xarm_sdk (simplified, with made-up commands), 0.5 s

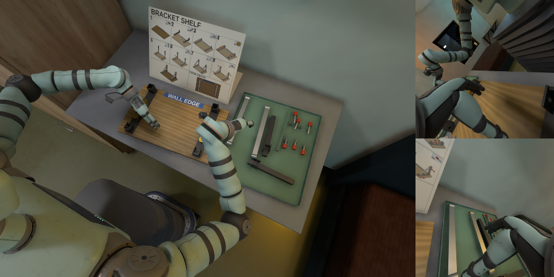R 558 -245 116, 17 3 -98, 77 -63 11, 81, tips 13 -10 103, 18 89 104, 3 89 105. L 461 103 69, 0 -21 -98, 34 92 -19, 81, tips 13 10 103, 18 -89 104, 3 -89 105. Base. Camera 235 -331 833, 31 22 -92, 46 -89 -5
right.set_servo_cartesian([558.5, -245.5, 116.0, 173.4, -7.7, 51.3])
right.set_gripper_position(850)
right.move_thumb(13.1, -10.1, 103.4)
right.move_index(18.0, 88.6, 104.4)
right.move_middle(3.2, 89.4, 105.5)
left.set_servo_cartesian([461.2, 102.6, 69.4, -168.8, 3.8, 160.2])
left.set_gripper_position(850)
left.move_thumb(12.8, 10.4, 103.0)
left.move_index(18.2, -89.4, 104.1)
left.move_middle(3.2, -89.3, 105.5)
base.move(0.0, 0.0, 0.0)

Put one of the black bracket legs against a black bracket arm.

right.set_servo_cartesian([586.2, -293.2, 98.3, 174.6, -13.1, 35.8])
right.set_gripper_position(566)
right.move_thumb(12.3, 9.4, 104.6)
right.move_index(17.9, 72.3, 105.7)
right.move_middle(3.3, 72.9, 105.5)
left.move_thumb(12.8, 10.6, 102.9)
left.move_index(18.1, -89.6, 104.0)
left.move_middle(3.1, -89.5, 105.4)
base.move(0.0, 0.1, 0.0)
